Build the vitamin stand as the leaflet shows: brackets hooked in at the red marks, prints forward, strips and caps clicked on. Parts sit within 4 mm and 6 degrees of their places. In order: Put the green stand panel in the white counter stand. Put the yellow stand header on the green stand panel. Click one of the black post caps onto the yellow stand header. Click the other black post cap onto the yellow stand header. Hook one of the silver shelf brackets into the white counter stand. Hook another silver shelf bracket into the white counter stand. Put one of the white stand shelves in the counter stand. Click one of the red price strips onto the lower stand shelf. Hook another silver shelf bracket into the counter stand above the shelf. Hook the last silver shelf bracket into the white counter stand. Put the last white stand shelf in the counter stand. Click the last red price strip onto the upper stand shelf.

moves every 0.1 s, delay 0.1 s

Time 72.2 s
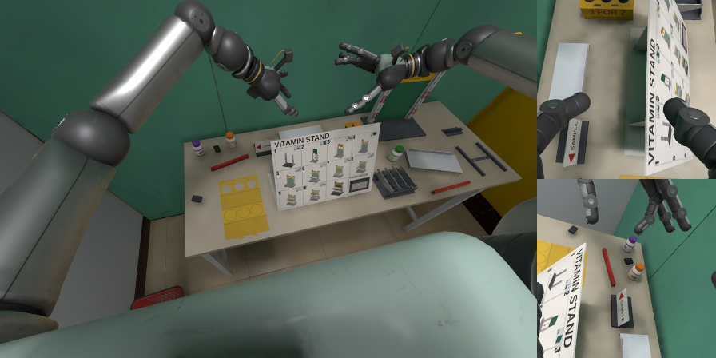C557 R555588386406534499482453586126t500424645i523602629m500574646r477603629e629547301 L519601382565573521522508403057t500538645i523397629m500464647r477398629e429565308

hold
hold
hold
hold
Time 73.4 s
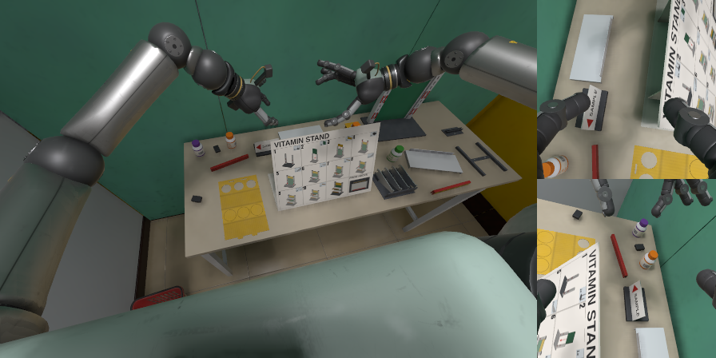C557 R539595375413549506482457588107t500436645i523602629m500561646r477603629e633548296 L502607378555575537532522408057t500538645i523397629m500464647r477398629e412574302

R462524475501506490500t500506500m500489500e495498508 L457517490507491508500
R461526477501506491500t500506499m500489500e491497515 L457517490507491508500e471508479
R460527477502506491500t500507499m500489500 L456517490507492508500e472506478
R460529476502506491500t500508499m500488500 L454517490506491508500
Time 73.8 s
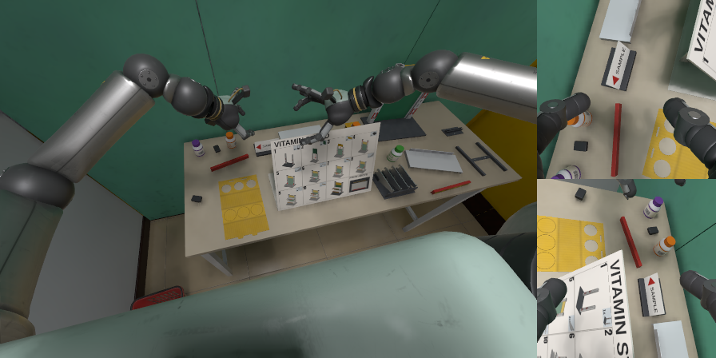C557 R523607365423562515483458589086t500444645i523602629m500548646r477603629e632548298 L482615375540575552541536416057t500538645i523397629m500464647r477398629e398580292

R462529478502506492500t500509500m500488500 L455517490506491509500
R463531481503505494500t500509500m500488500 L457517490506491509500
R463533482503505495500t500509500m500495500 L457518490505491509500
R464533483502505495500t500509500m500496500e466509534 L457517490505492509500
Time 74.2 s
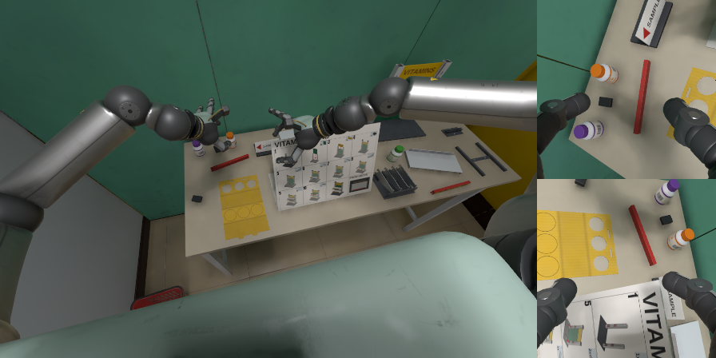C557 R506621356432570523486457589064t500453645i523602629m500534646r477603629e623550310 L463623371523574563546549426057t500538645i523397629m500464647r477398629e387583281

R464534483502505496500t500509500e460510533 L458516491505492509500
R463534486502505497500t500510500m500498500e458517530 L467512492504493507500e487501483
R464535488501505498500t500504500m500493499e456522526 L479508494502495505500
R464535489500504499500t500516497i500496504m500474492r500497502 L490503497
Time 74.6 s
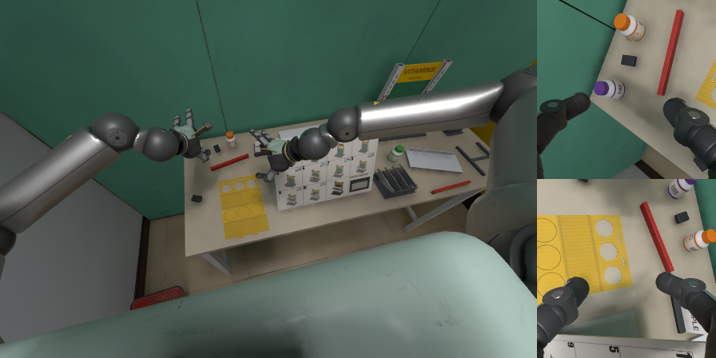C557 R490636349438573530490455589050t500463645i523602629m500530646r477603629e607555323 L445630368506571570548559435057t500538645i523397629m500464647r477398629e380585272

R464536490499504500500t500502500i500501500m500501500r500499500
R463535492499504501500t500501500m500506501r500501499 L500499499
R463535494498504501500t500498501m500513503e457527510
R462534496496504502500
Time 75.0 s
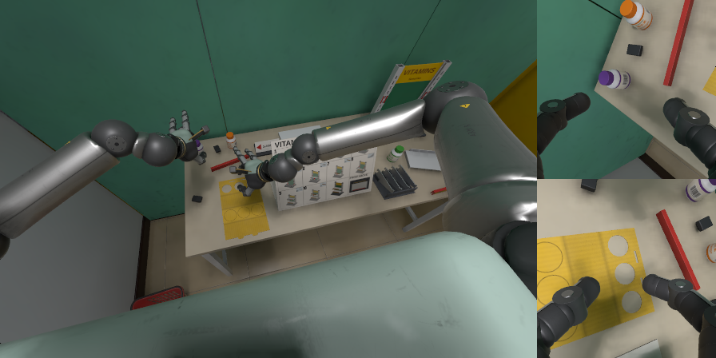C557 R474652345441574532496457590036t500469644i523602630m500523645r477601630e588568331 L442631367503571570548561437057t500538645i523397629m500464647r477398629e379585270

R460532498494504504500m500503501
R460530499492504505500e462528498
R460529501491504505500e461526496
R459527503489504506500e465531490
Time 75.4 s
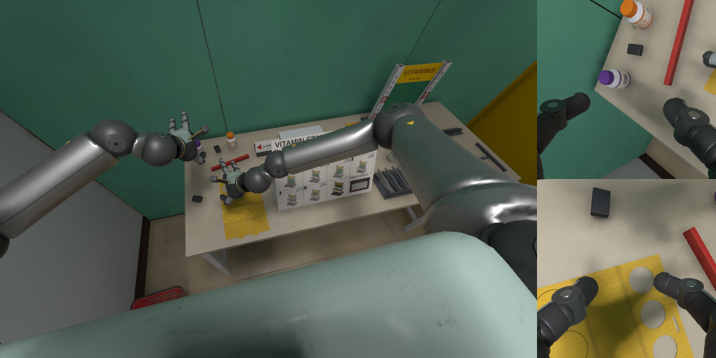C557 R456667344439574529503466594043t500469645i523602630m500529646r477603629e571580332 L442631367503571570548561437057t500538645i523397629m500464647r477398629e379585270

R458526504487504507500e467536485
R458523505485504507500e466537481
R461518506485503507500e465532479
R472512504489503505500e471522483
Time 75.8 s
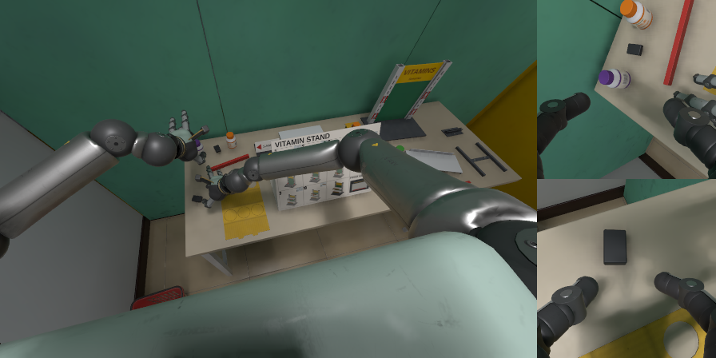C557 R434679346433572516512489599043t500469645i523602630m500529647r477603629e551597324 L442631367503571570548561437057t500538645i523397629m500464647r477398629e379585270

R483507502492502503500e478512489
R492502501 L502499499
hold
hold
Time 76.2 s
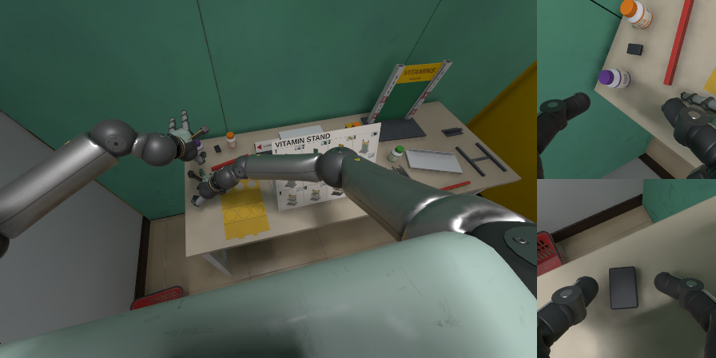C557 R427682347430571510514500599043t500469645i523602630m500529647r477603629e546601321 L443631367503571570548561437057t500538645i523397629m500464647r477398629e380585270

hold
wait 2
L502499499
R503499500 L504499500
hold
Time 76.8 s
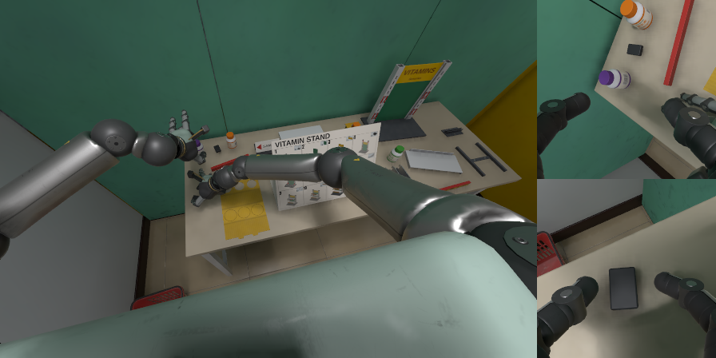C557 R427682347430571510514500599043t500469645i523602630m500529647r477603629e546601321 L443631367503571570548561437057t500538645i523397629m500464647r477398629e380585270

hold
hold
hold
R499497497
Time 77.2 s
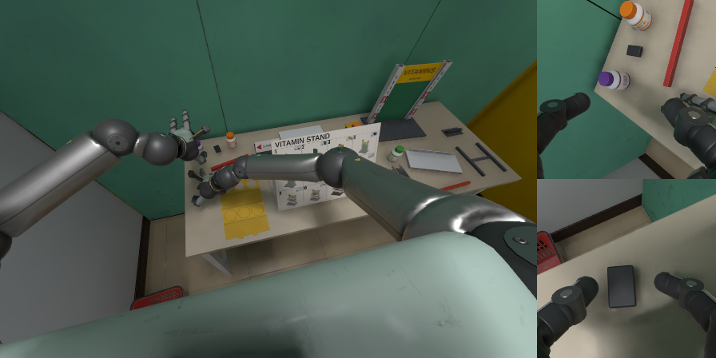C557 R427682347430571510514500599043t500469645i523602630m500529647r477603629e546601321 L443631367503571570548561437057t500538645i523397629m500464647r477398629e380585271

R498497496500499501500
R498501496
R498507497
R499513498500499500500
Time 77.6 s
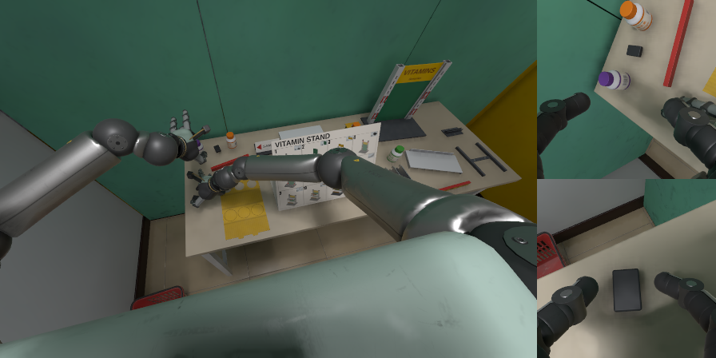C557 R426683346430570510513500599043t500469645i523602630m500529647r477603629e546601321 L443631367503571570548561437057t500538645i523397629m500464647r477398629e380585271

R501516499
R502514499
R502509499
R502504500
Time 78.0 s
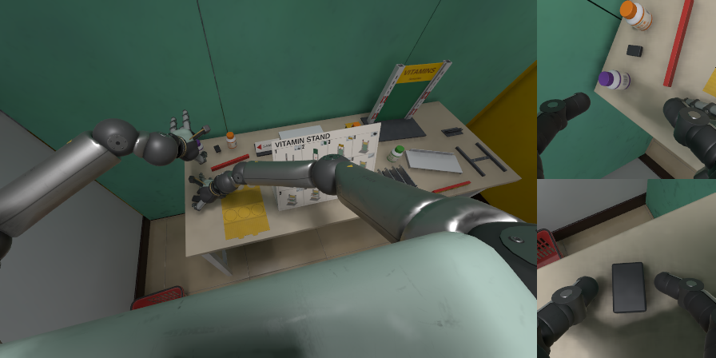C557 R426689346430571509513500599043t500469645i523602630m500529647r477603629e543603318 L443631367503571570548561437057t500538645i523397629m500464647r477398629e380585271

hold
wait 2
Rt500503500i500501499m500496500
Rt500505500m500495500
Rm500495500
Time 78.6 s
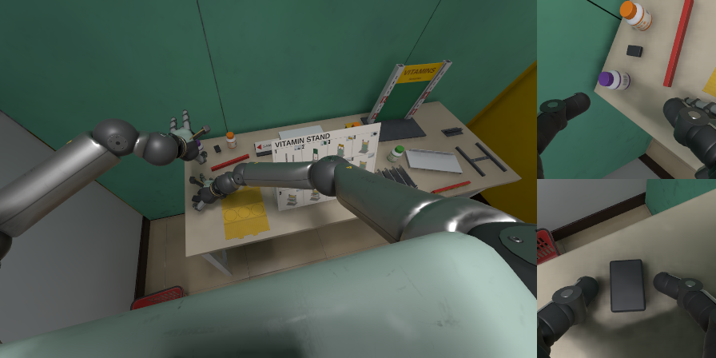C557 R426690346430571509513500599040t500470645i523601630m500528647r477603629e542604317 L443631367503571570548561437057t500538645i523397629m500464647r477398629e380585271

Rt500505500m500495500
Rt500504500m500495500
Rt500504500m500495500
Rt500504500m500495500
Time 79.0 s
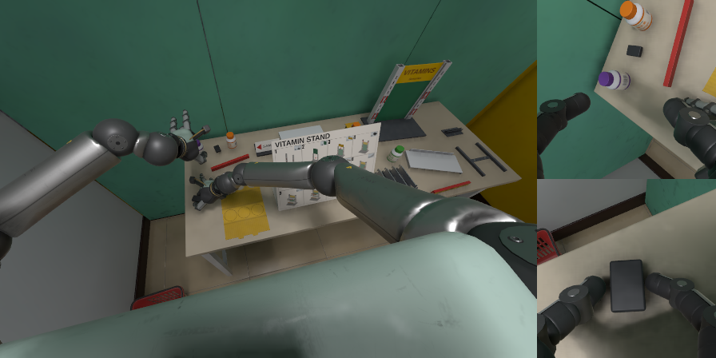C557 R426690346430571509513500599029t500475645i523601631m500522647r477603629e542604318 L443631367503571570548561437057t500538645i523397629m500464647r477398629e380585271

Rt500504500m500495500
Rt500504500m500495500
Rt500506498m500489496r500499501
Rt500521491i500499501m500468483r500495504
Rt500533482i500496504m500453466r500494505
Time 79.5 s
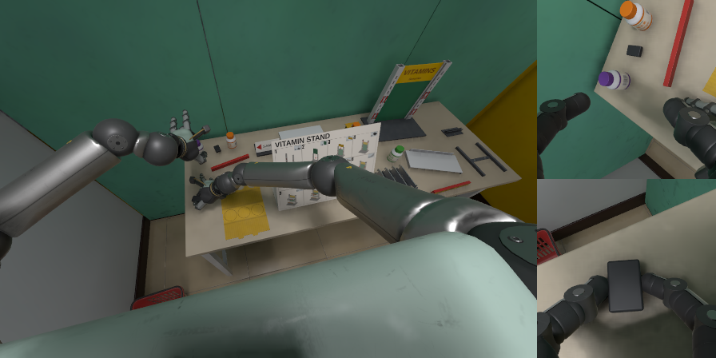C557 R426690346430571509513500599021t500478645i523601631m500517647r477602629e542604318 L443631367503571570548561437057t500538645i523397629m500464647r477398629e380585271

R501496499t500536478i500493506m500451461r500494505
R501492499t500536479i500493506m500450462r500494505
R501489499i500494505r500494505
R501486499i500495504m500450461r500493505
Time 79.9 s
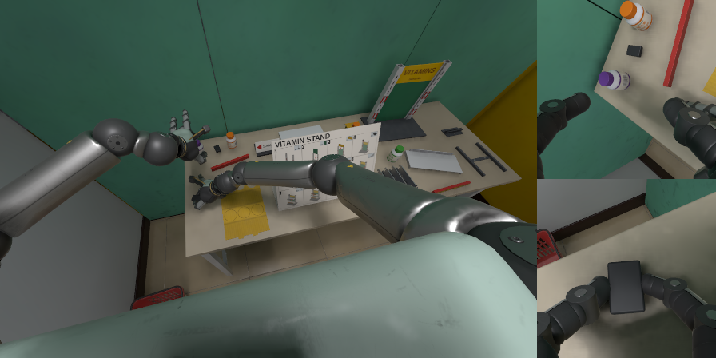C557 R426688346430571509513500599018t500480643i523594636m500517646r477595636e543604318 L443631367503571570548561437057t500538645i523397629m500464647r477398629e380585271

R501485499r500494504e503492507
R501488499
R501492499i500499501r500496502
Rr500496502
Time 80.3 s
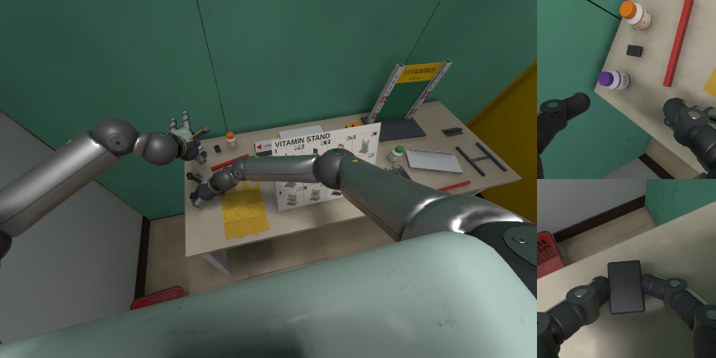C557 R426683346430571509513500599018t500480643i523589640m500517646r477588640e545601320 L443631367503571570548561437057t500538645i523397629m500464647r477398629e380585271

R501498499r500496502
Rr500495503
hold
R504497495 L498499499
R509493489500499500500 L492499497
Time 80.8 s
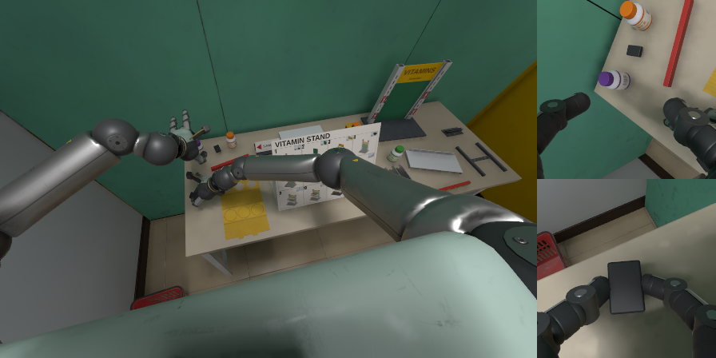C557 R426682346430571509513500599018t500480643i523589640m500517646r477582644e545601321 L443631367503571570548561437057t500538645i523397629m500464647r477398629e380585271

R515488480500498500500 L483499494
R522482470500497500500e530496506 L473498492
R528475471499496500500 L472498492
R531468483499495500500 L478498494
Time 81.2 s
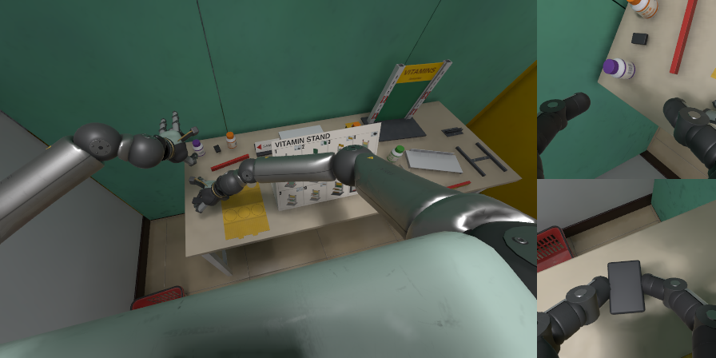C557 R434676336430571507509500600018t500480643i523589640m500517646r477581644e555600322 L434631365503571570548561437057t500538645i523397629m500464647r477398629e375584265

R531464496500495500500 L488499497
R533461504500495500500e533475511 L496500499
R533460508499495500500e532472510
R533459508499496500500e531472507
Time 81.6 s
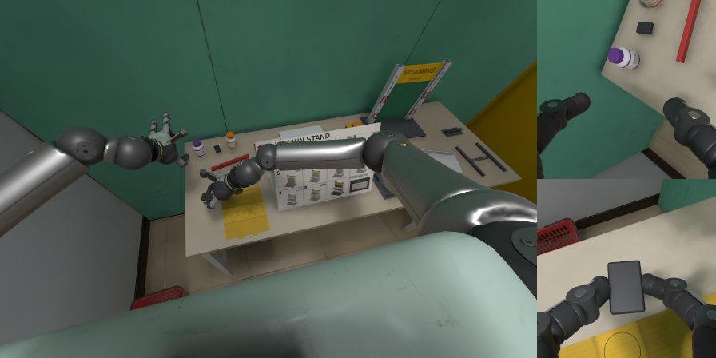C557 R448661335430571502502500600018t500480643i523589640m500517646r477581644e571592327 L429631365503571570548561436057t500538645i523397629m500464647r477398629e372582260

R533458509499496500500e530473505
R530460511500495500500e526475503
R524466520500495500500e517475504
R514475533500495500500e502478507
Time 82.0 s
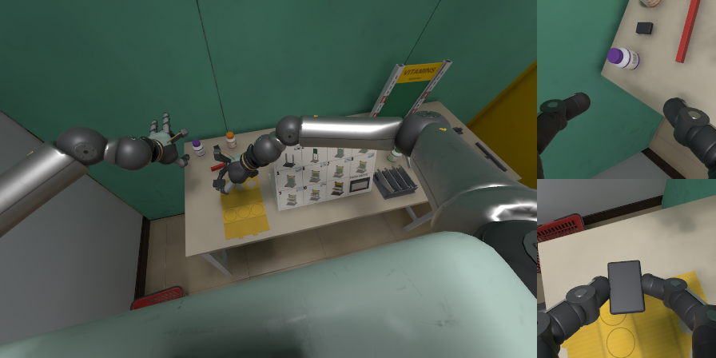C557 R461644340430571497496499600018t500480643i523589640m500517646r477581644e585581329 L429631364503571570548561437057t500538645i523397629m500464647r477398629e372582260

R506482544499496500500e490482509
R502484549499496500500
R501487543500496500500 L500499499
R501490530501497500500
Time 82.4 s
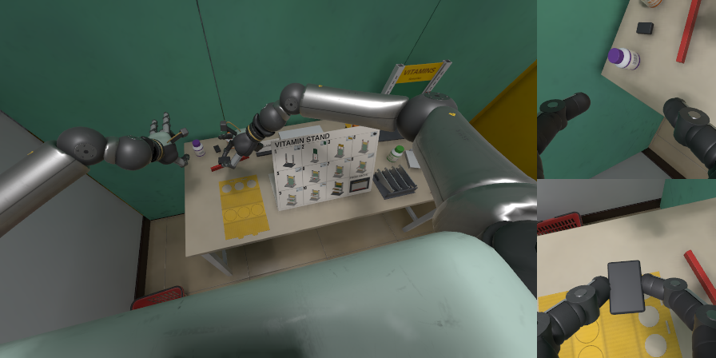C557 R464636359430571492489500599018t500480643i523589640m500517646r477581644e583572331 L429631364503571570548561437057t500538645i523397629m500464647r477398629e372582260

R501493516
R501496506
hold
hold
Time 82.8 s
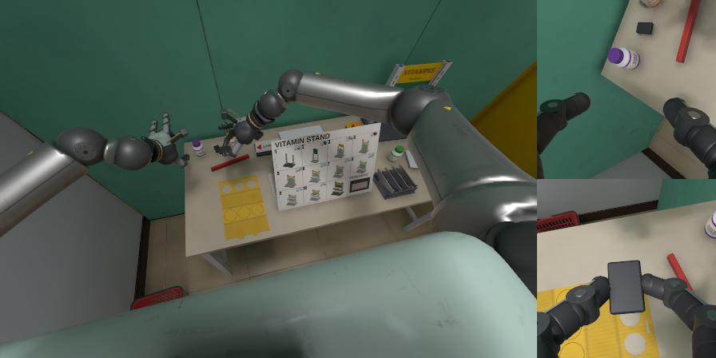C557 R464634366430571491487500599018t500480643i523589640m500517646r477581644e579569333 L429631364503571570548561437057t500538645i523397629m500464647r477398629e372582260

hold
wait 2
R501500498
hold
hold
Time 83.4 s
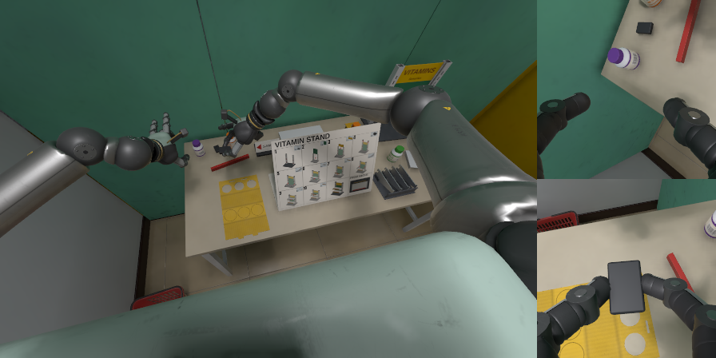C557 R464634365430571491487500599018t500480643i523589640m500517646r477581644e579570333 L429631364503571570548561437057t500538645i523397629m500464647r477398629e372582260

hold
B502498500
B509492500
B519483500
B529474500
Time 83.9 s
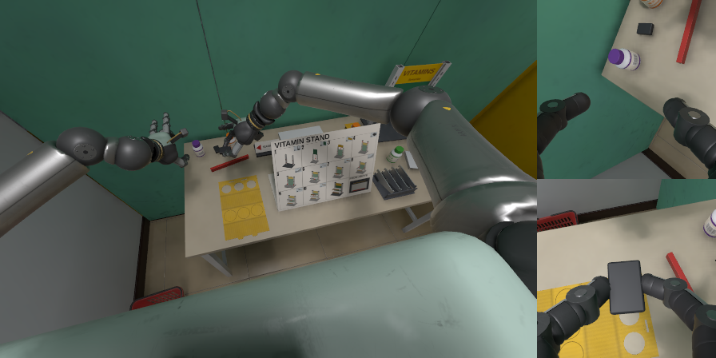C557 R464634366431572491487499599018t500480643i523589640m500517646r477581644e580570335 L429631365503571571548561437057t500538645i523397629m500464647r477398629e373582261

L505501505500500501500 B537467500
B542462500
B545459500
B545460501
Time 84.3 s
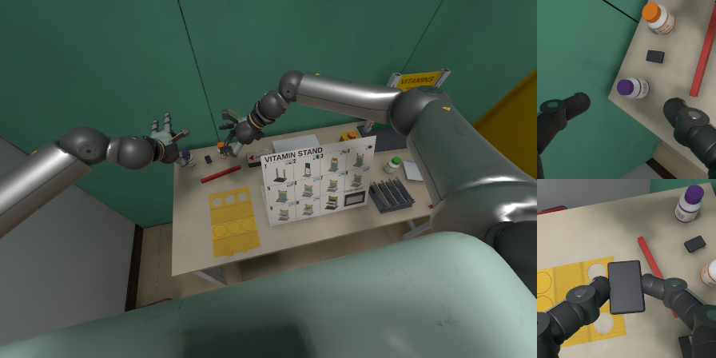C557 R464635366431571491487500599018t500480643i523589640m500517646r477581644e580570334 L429631365503571571547561437057t500538645i523397629m500464647r477398629e373582261

B543462501
B538465500
B533470500
B525478500
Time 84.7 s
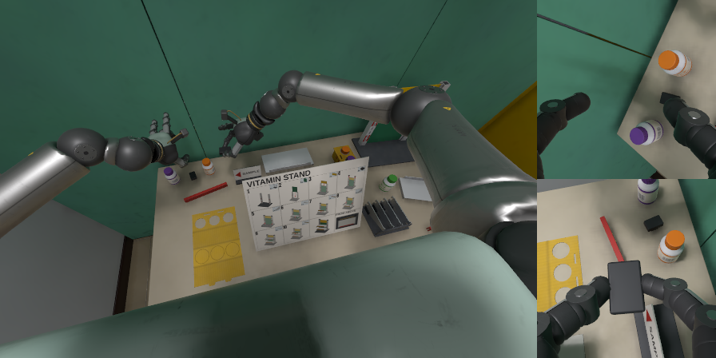C557 R463634365430571491487500599018t500480643i523589640m500517646r477581644e579570333 L429631364503571571547561437057t500538645i523397629m500464647r477398629e371582259

B516485500
B506493500
hold
hold
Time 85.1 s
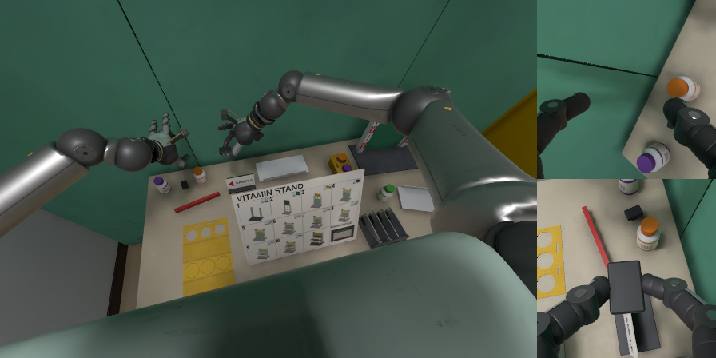C557 R463635364430571491487500599018t500480643i523589640m500517646r477581644e579570331 L428631363502571570547561437057t500538645i523397629m500464647r477398629e370582257

hold
hold
hold
hold
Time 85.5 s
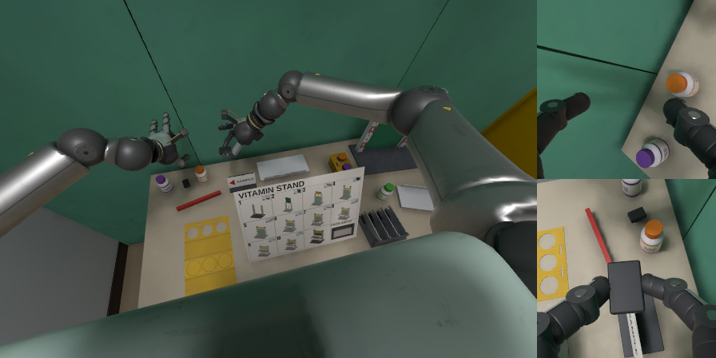C557 R464634366431571491487500599018t500480643i523589640m500517646r477581644e580570334 L429631365503571571548561437057t500538645i523397629m500464647r477398629e372582261

hold
hold
hold
L498506499497500499500
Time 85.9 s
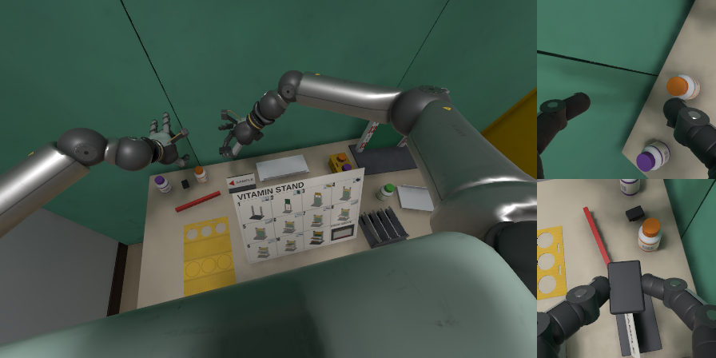C557 R464634365430571491487500599018t500480643i523589640m500517646r477581644e579570333 L429631364503571571547561437057t500538645i523397629m500464647r477398629e372582259

L495515501494501499500
L492525502490502498500
L489534501487502497500
L487538500485501496500
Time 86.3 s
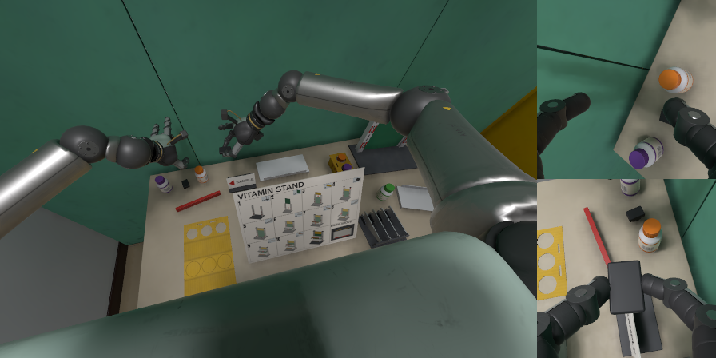C557 R464634366430571491487500599018t500480643i523589640m500517646r477581644e579570333 L426638365505577564547555431057t500538645i523397629m500464647r477398629e373583261

L487538500485502496500
L486538501485502497500
Rt500534481m500450460 L487538501485502497500e517502524
L487539501484502497500
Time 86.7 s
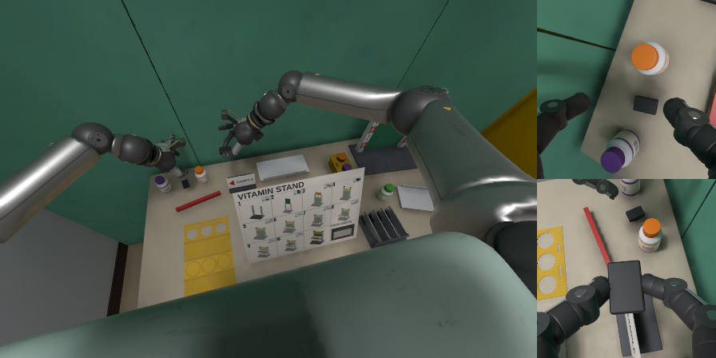C557 R464634365431571491487500599018t500480643i523589640m500517646r477581644e579570333 L420656365511589545548535419057t500538645i523397629m500464647r477398629e377586267

L487538501485502498500
L487539501485502498500
L488537501486502498500
L490528500489501498500e536494536
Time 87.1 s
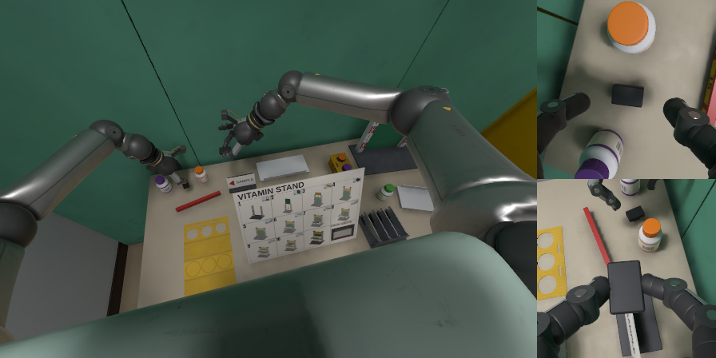C557 R464635365431571491487500599018t500480643i523589640m500517646r477581644e579570333 L415674365516596522546512412057t500538645i523397629m500464647r477398629e388587279

L493519499492500499500
L495507499i500501501
Li500498498
Li500497497
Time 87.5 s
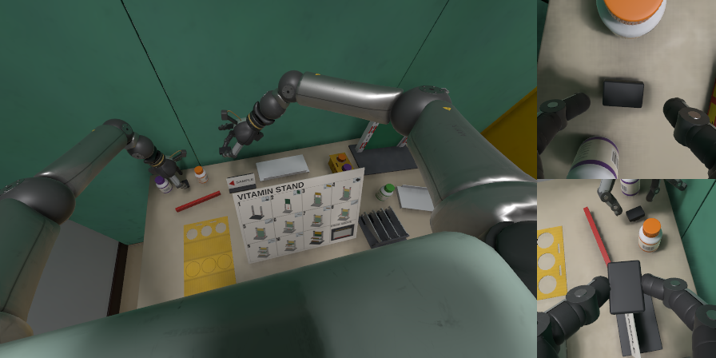C557 R463634365430571491487500599018t500480643i523589640m500517646r477581644e579570333 L411683365519598510545500411057t500538645i523400631m500464647r477398629e398585289

hold
L501500499i500496496
L500503499499500500500
L500507499i500495495
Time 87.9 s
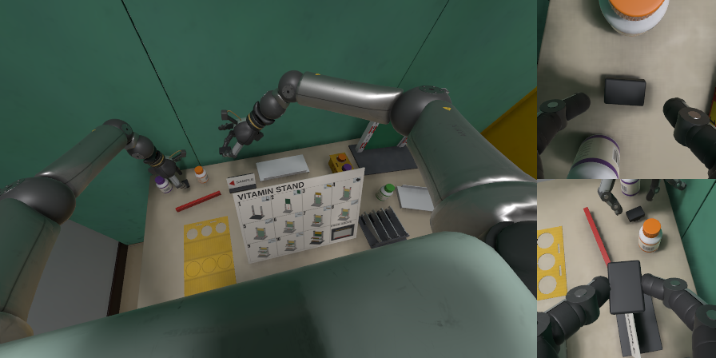C557 R464634365430571491487500599018t500480643i523589640m500517646r477581644e580570333 L411683365519598510545501411057t500538645i523401632m500464647r477398629e399585289

L500514500i500494494
L500520500
L500518499i500493492
L500513499i500492491
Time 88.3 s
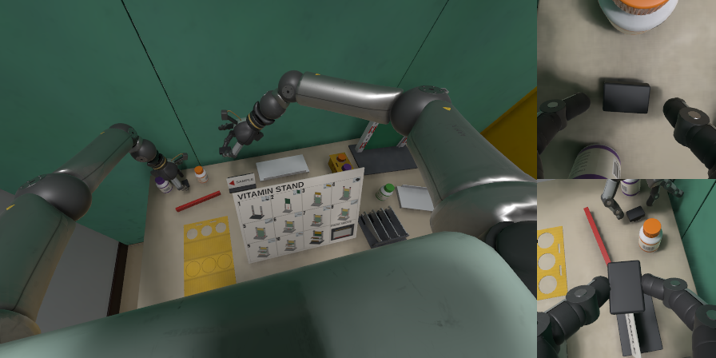C557 R463634365430571491487500599018t500480643i523589640m500517646r477581644e579570333 L411689366519598509545500411057t500538645i523402633m500464647r477398629e406587293

Li500491490
L501499498499500501500i500490489
Li500488487
Li500488486
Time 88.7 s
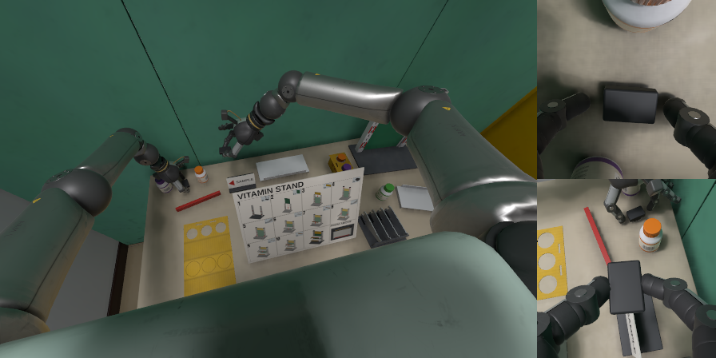C557 R463634366430571491487500599018t500480643i523589640m500517646r477581644e579570334 L410693367518598509545500411057t500538645i523404635m500464647r477398629e413588297

Lt500499500i500489489m500501500
Lt500495500i500492493m500505500
Li500493494
Lt500495500m500505500
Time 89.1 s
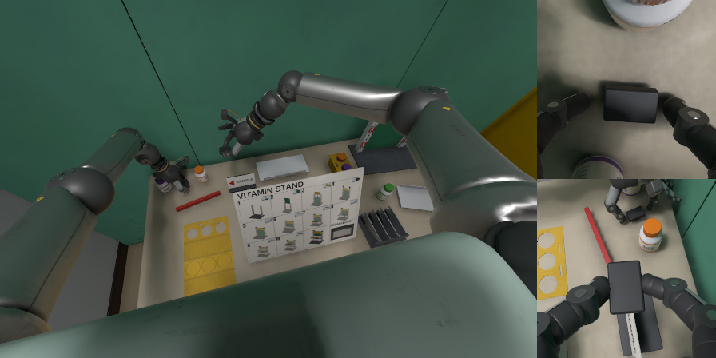C557 R463634366430571491487500599018t500480643i523589640m500517646r477581644e579570334 L410693367518598510545501411054t500537645i523405636m500465647r477398629e413588297

Lt500495500m500505500
L503497496t500495500m500505500
Lt500495500m500505500
Lt500494500m500505500
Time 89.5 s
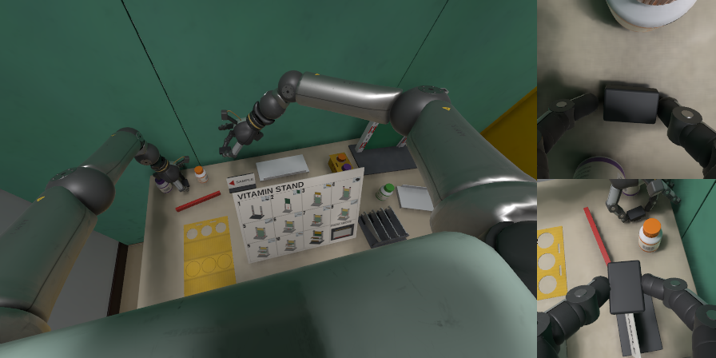C557 R463634366430571491487500599018t500480643i523589640m500517646r477581644e579570334 L410693367518598509545500411043t500532645i523406637m500471647r477398629e414587297

Lt500494500m500505500
Lt500495499m500508498
Lt500480493i500494495m500531488r500504503
Lt500467484i500497498m500548471r500506505
Lt500461479i500501500m500553463r500506505
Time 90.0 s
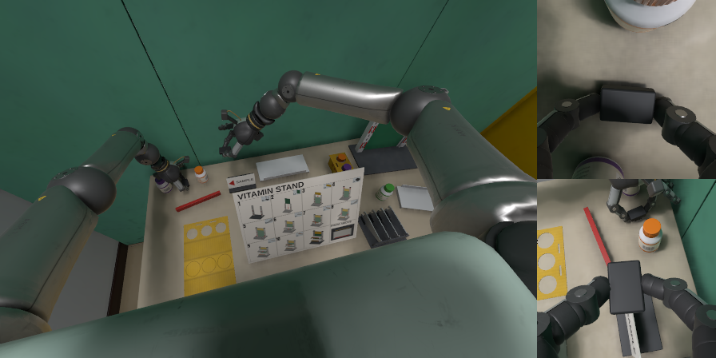C557 R463634366430571491487500599018t500480643i523589640m500517646r477581644e579570334 L410693367518598509545500411034t500527645i523405636m500475647r477399630e414587297

L502491496t500461479i500503502m500554463r500506505
L502484496t500462480i500505503r500506505
L500481495t500467484i500507504m500550469r500507505
L500482496t500472488i500507504m500543477r500507504
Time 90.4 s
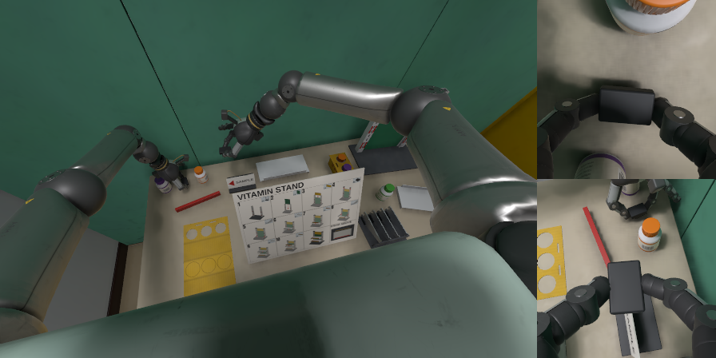C557 R464635365430571491487500599018t500480643i523589640m500517646r477581644e579570333 L410690366518598509545500411032t500525644i523410639m500475646r477407637e406586293

L500488496t500478492i500507504m500536484r500507504
L502494497t500482494i500507504m500530488r500507504
Li500507504r500507504
Li500505502r500507503
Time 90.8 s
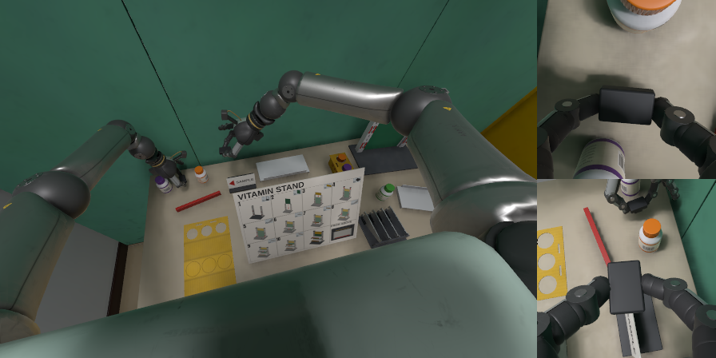C557 R464634365430571491487500599018t500480643i523589640m500517646r477581644e580570333 L410686366518598509545500411033t500526644i523417643m500475646r477414641e404585293

hold
Lr500503501
hold
L501498496
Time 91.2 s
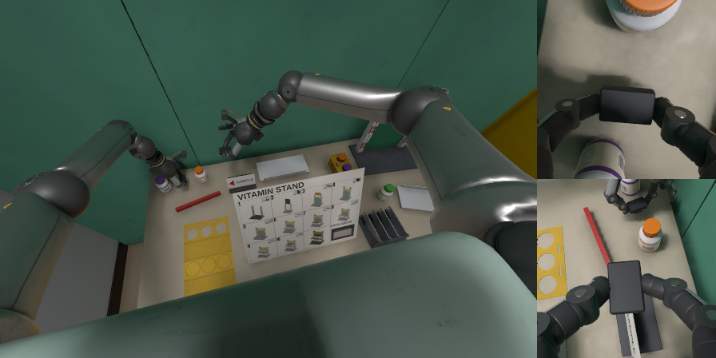C557 R464634365430571491487500599018t500480643i523589640m500517646r477581644e579570333 L410686366518598508545499411033t500526644i523422645m500475646r477422645e404585293

hold
hold
hold
R509495500 L502494495501503501500
